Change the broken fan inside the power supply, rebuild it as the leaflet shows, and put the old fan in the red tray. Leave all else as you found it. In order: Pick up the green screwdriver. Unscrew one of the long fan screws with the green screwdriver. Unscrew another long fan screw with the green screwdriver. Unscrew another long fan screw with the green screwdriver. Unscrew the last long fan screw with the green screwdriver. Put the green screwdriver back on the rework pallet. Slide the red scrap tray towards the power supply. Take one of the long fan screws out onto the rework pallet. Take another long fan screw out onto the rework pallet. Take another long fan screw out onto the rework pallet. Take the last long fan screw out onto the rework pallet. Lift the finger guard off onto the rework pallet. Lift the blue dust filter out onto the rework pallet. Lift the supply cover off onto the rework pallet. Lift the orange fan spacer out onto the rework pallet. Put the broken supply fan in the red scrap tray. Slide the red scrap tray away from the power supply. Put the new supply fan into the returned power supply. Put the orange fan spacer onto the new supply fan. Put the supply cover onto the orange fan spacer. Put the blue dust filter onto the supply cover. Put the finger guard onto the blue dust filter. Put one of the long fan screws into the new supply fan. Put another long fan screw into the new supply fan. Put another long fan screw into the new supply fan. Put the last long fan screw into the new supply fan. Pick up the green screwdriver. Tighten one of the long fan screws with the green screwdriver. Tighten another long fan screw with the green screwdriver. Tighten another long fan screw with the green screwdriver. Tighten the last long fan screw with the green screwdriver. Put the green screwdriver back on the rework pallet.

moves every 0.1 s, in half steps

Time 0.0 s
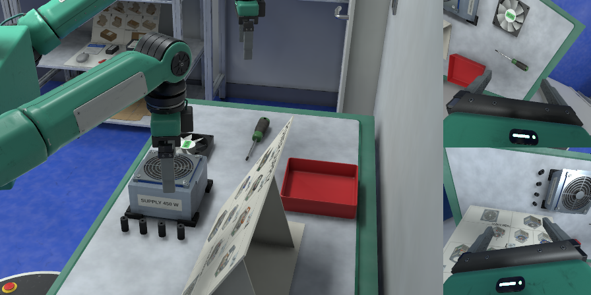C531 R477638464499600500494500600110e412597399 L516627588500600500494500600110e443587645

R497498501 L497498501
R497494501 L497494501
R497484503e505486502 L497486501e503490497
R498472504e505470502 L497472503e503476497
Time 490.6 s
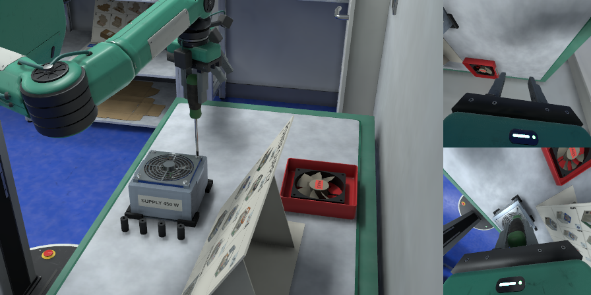C531 R487633528500600500580500440029e437594451 L505647591555582483530500595050e469593693

R498504499500608500500
R498504499500608500500
R498504499500610500500
R499504497500610500500
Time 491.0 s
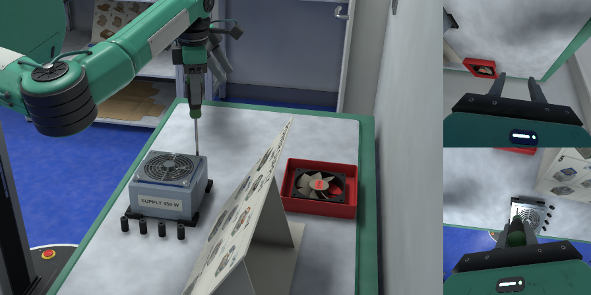C531 R487633528500600500511500401029e437594451 L505647591555582483530500595050e469593693

R499504497500610500500e500496500
R498504499500608500500
R498504499500608500500
R498504499500608500500
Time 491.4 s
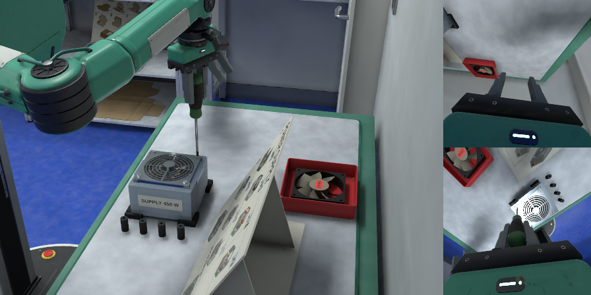C531 R487633528500600499427500431029e437593451 L505647591555582483530500595050e469593693

R498504499503608499500
R498504499501602498500
R498504499501564498500
hold
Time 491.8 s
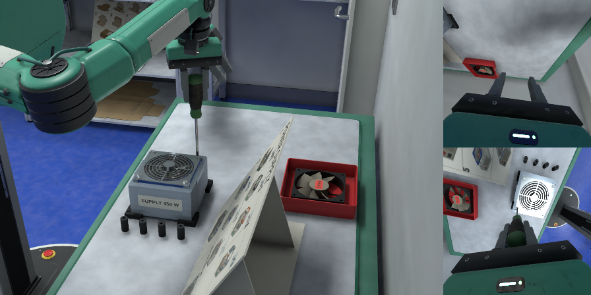C531 R487633528500600499401500483029e437592451 L505647591555582483530500595050e469593693

hold
R498504499500502500500
hold
R498502499
R498496499
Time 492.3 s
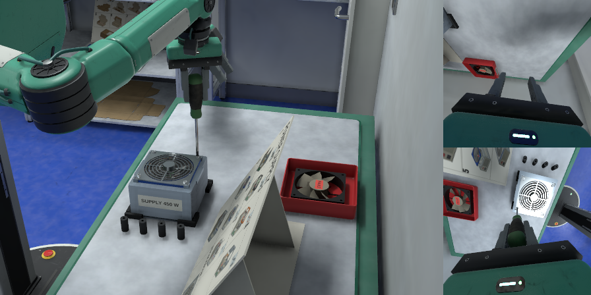C531 R487633528500600499401500483029e437592451 L505647591555582483530500595050e469593693

R498490499501494498500
R498490499501456498500
R498494499500414500500e500498500
R496496500500396500500
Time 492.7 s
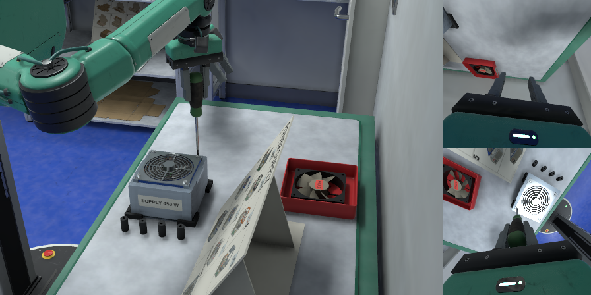C531 R487632528500600500408500460029e437592451 L505647591555582483530500595050e469593693

R497496501500394500500
R496498498498392499500
R496498498498394499500
R497498501500394500500
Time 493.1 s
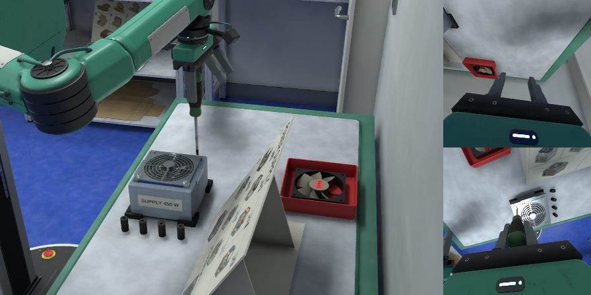C531 R487632528500600500466500406029e437592451 L505647591555582483530500595050e469593693

R497498501500394500500
R496498498498394499500
R496498498498392499500
R496498498500392500500
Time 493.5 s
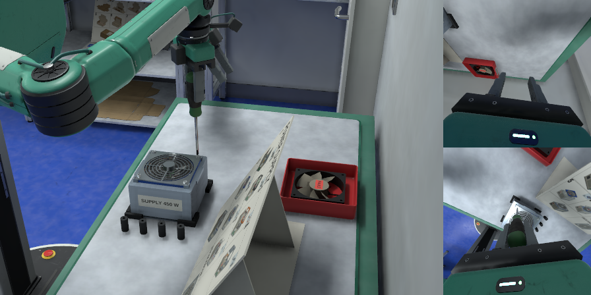C531 R487632528500600499554499416029e437593451 L505647591555582483530500595050e469593693

R496498498500392500500
R496498498500394500500
R497498501500394500500
R497498501498394499500
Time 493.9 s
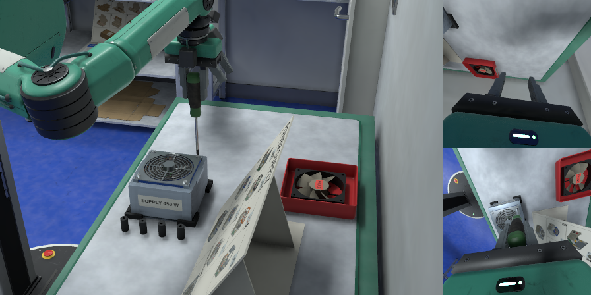C531 R486632528500600500596500473029e437595451 L505647591555582483530500595050e469593693

R496500498498394499500
R496498498499392502500
R498498499499392502500
R497498501498394499500e500498500
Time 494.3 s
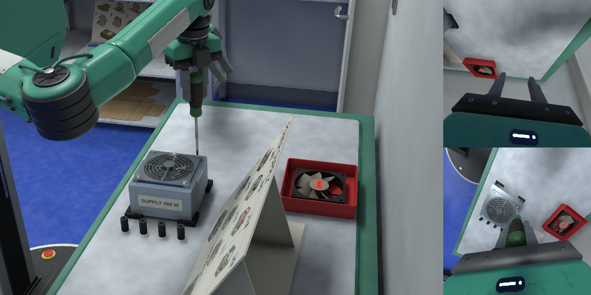C531 R486632528500600500586500551029e437595451 L505647591555582483530500595050e469593693

R496498498498392499500
R496496498500394500500
R498498499500394500500
R498498499498394499500
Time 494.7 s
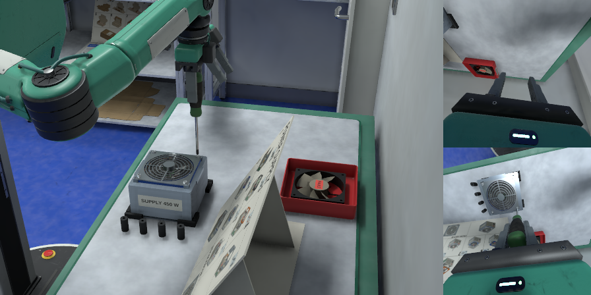C531 R486632527500600500511500599029e437595451 L505647591555582483530500595050e469593693

R498500499498400499500
R497504501500438500500
R498508499500486500500
R498506499500542500500
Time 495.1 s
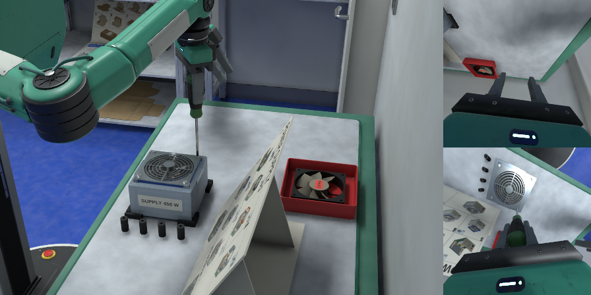C531 R486633528500600500465500594029e437596451 L505647591555582483530500595050e469593693

R498506499500586500500
R498506499501606498500
R498504499501608498500
R498504499501610498500e501496498
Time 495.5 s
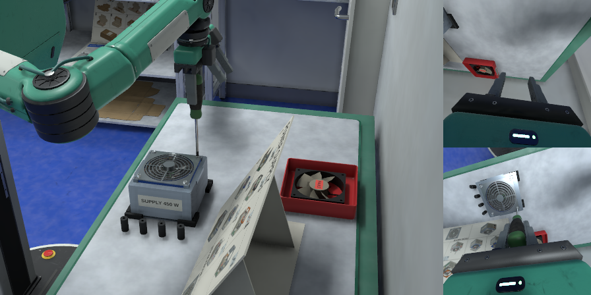C531 R486633528500600500536500593029e437596451 L505647591555582483530500595050e469593693

R498504499500610500500
R499504497500610500500
R499504497501608498500
R499504497501608498500
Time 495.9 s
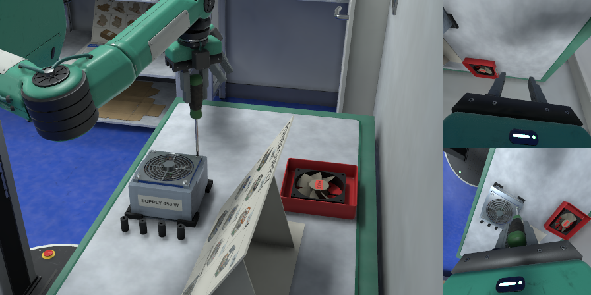C531 R486633528500600500593500537029e437596451 L505647591555582482530500595050e469593693

R498504499500610500500
R498504499500610500500
R498504499500610500500
R498504499500610500500
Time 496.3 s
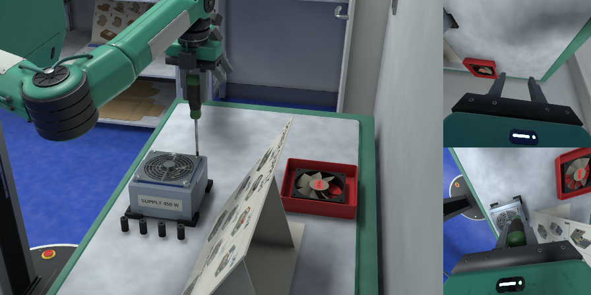C531 R486633528500600500594500467029e437596451 L505647591555582483530500595050e469593693

R498504499500608500500
R496504498500608500500
R496504498500608500500
R498504499500608500500e500494500
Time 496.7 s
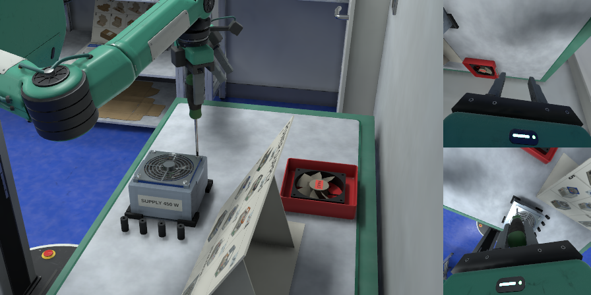C531 R487633528500600500540500409029e437595451 L505647591555582483530500595050e469593693

R498504499500610500500
R498504499500610500500
R498504499500610500500
R498504499500608500500
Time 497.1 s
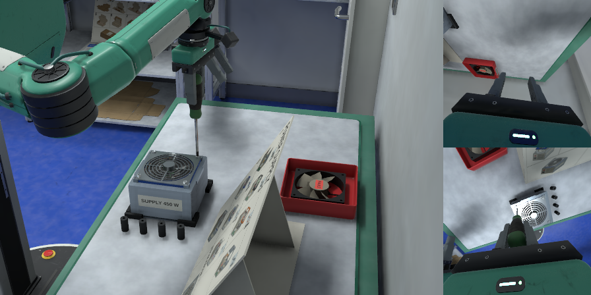C531 R487633528500600500451500413029e437594451 L505647591555582483530500595050e469593693

R498504499501608498500
R498504499501608498500
R499504497503602499500
R499504497503564499500
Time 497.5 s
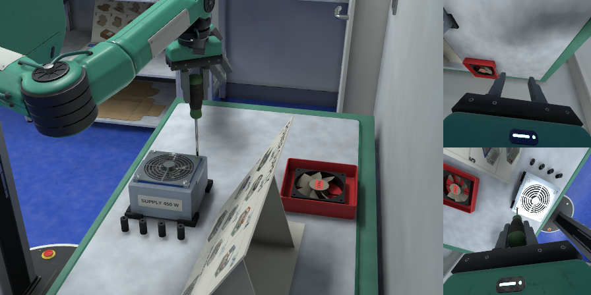C531 R487633528500600499403500474029e437594451 L505647591555582483530500595050e469593693

hold
hold
hold
R497496501
R497490501500494500500
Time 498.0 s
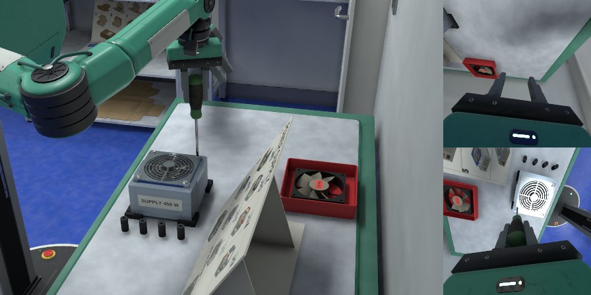C531 R487633528500600500401500483029e437594451 L505647591555582483530500595050e469593693

R498490499500456500500
R498494499498414499500
R496496500498396499500
R496498500500394500500
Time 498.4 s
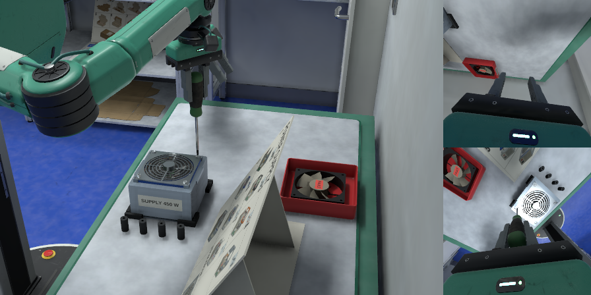C531 R487632528500600499424500435029e437594452 L505647591555582483530500595050e469593693

R498498499500394500500
R498498499500392500500
R496498500500392500500
R496498500500394500500
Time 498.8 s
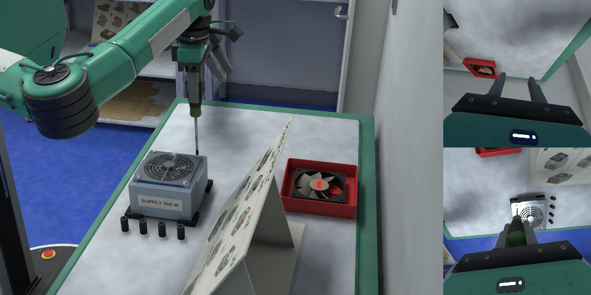C531 R487632528500600500496500400029e437595452 L505647591555582483530500595050e469593693

R496498498500394500500
R498498499498392499500e500498500
R498498499498392499500
R496498500500394500500
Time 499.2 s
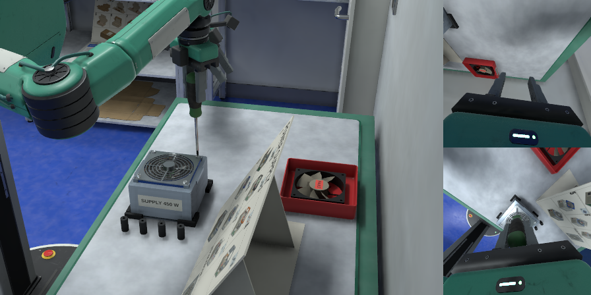C531 R487632528500600499570499429029e437595452 L505647591555582483530500595050e469593693

R496498500500392500500
R496498498500392500500
R498498499500394500500
R498498499500394500500
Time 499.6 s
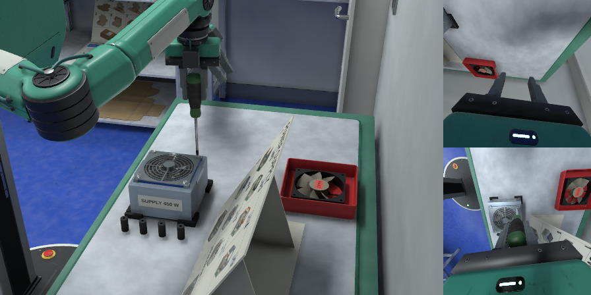C531 R486632528500600500600500502029e437596451 L505647591555582483530500595050e469593693

R498498499498392499500
R496498498498392499500
R496498498500394500500e498482499 Le502502496
R498498499500394500500e497472497
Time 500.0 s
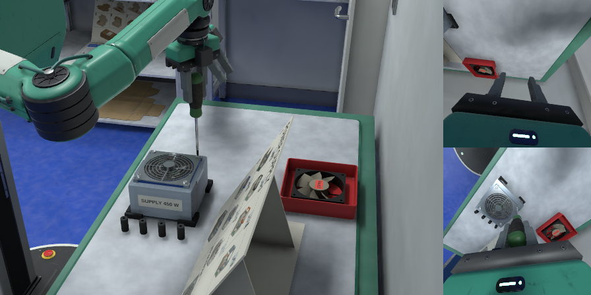C531 R486633528500600500566500575029e436594451 L505647591555582483530500595050e469593693

R498496499498392499500
R498496499498392499500
R496500498497392501500
R498498499500400500500
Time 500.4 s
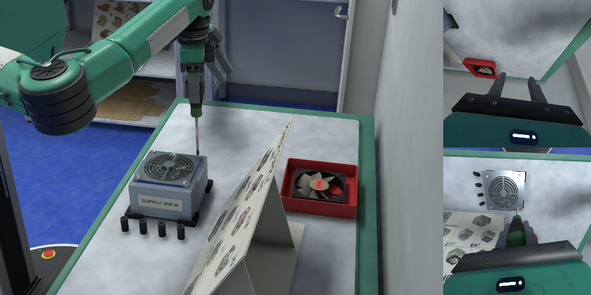C531 R486632527500600500491500600029e436593451 L505647591555582483530500595050e469592693

R497498501500438500500
hold
hold
R498498499500498500500
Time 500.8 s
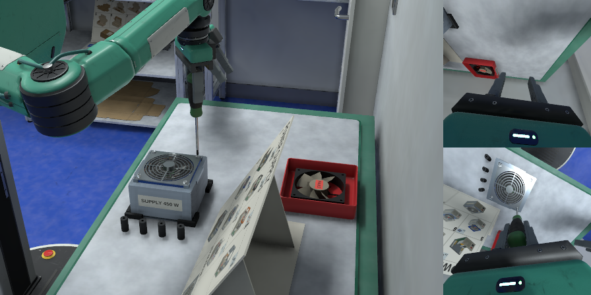C531 R486632528500600500464500593029e437593451 L505647591555582483530500595050e469592693

hold
hold
R496504498
R496508498500508500500
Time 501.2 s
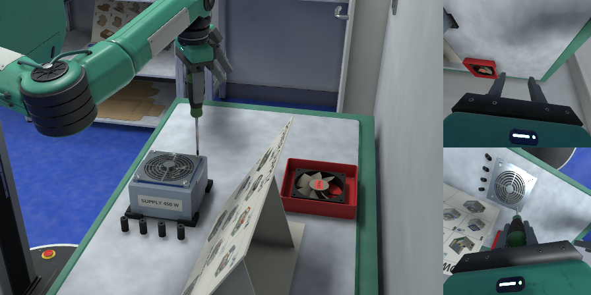C531 R487632528500600500463500593029e436594451 L505647591555582483530500595050e469592693

R496508498500546500500
R498506499500586500500e500498500
R498504499500604500500
R498504499500608500500
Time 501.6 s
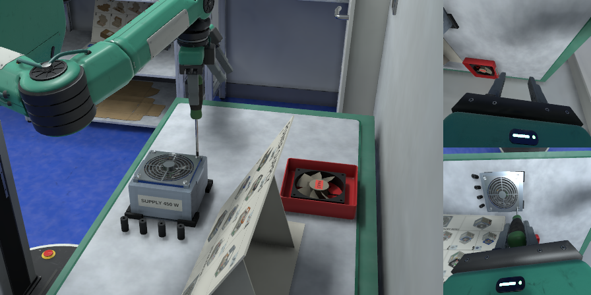C531 R486633528500600500506500600029e436593451 L505647591555582483530500595050e469592693

R498504499500610500500
R498504499501608498500
R498504499501608498500e500498500
R498504499500608500500
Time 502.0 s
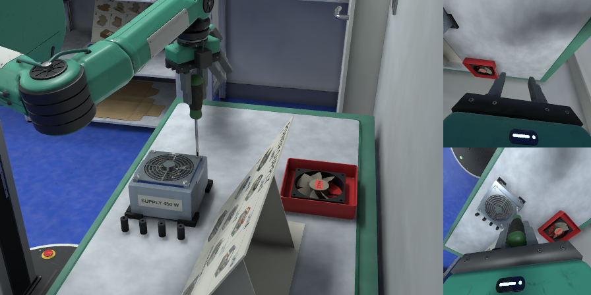C531 R486633528500600500583500555029e436593451 L505647591555582483530500595050e469592693

R498504499500608500500
R498504499500608500500
R498504499501608498500e501494503
R498504499501608498500
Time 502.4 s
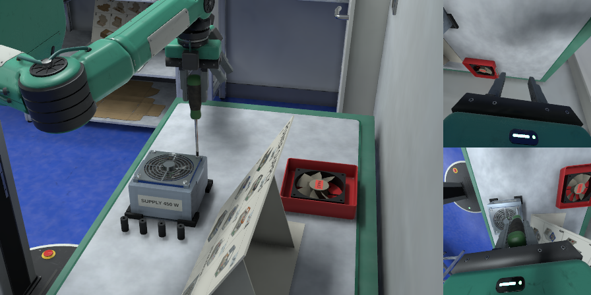C531 R486633528500600500597500476029e436591451 L505647591555582483530500595050e469592693

R499504497501606498500
R499504497500608500500
R498504499500610500500
R498504499500608500500
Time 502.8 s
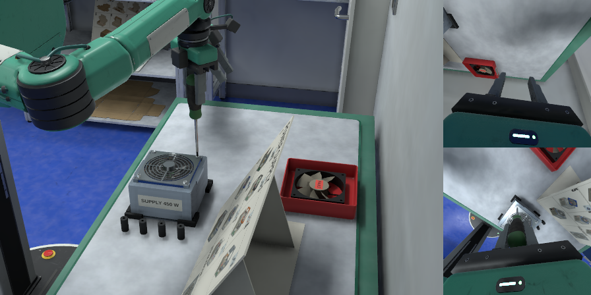C531 R487634528500600500549500413029e436591451 L505647591555582483530500595050e469593693

R498504499500608500500
R498504499500608500500e500494500
R498504499500610500500
R498504499500608500500
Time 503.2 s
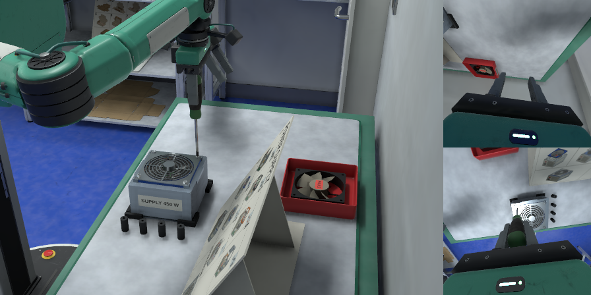C531 R487634528500600500470500405029e436589451 L505647591555582483530500595050e469592693

R498504499500608500500
R498504499500608500500
R498504499501608498500
R498504499503600499500e498492499
